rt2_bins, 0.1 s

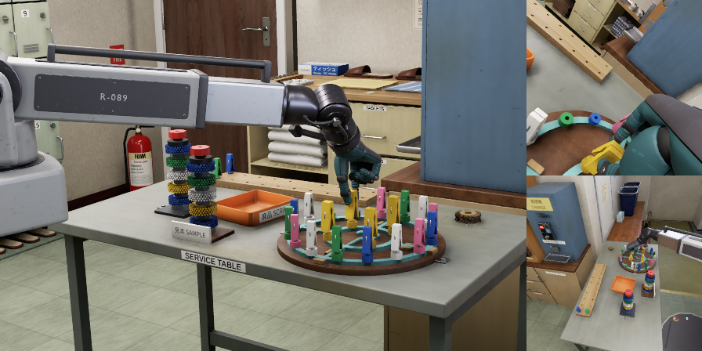R 699 -193 85, 1 1 -100, 95 30 1, 0, tips 16 33 122, 16 64 122, 7 33 70, -8 29 65, -17 31 57. Base. Camera -477 -1365 542, 61 75 -24, 77 -63 -3

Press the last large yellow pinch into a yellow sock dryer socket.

0 128 128 132 128 128 128 255 128 128 128 128 128 128 128 128 128 128 128 128 128 128 128 128 128 128
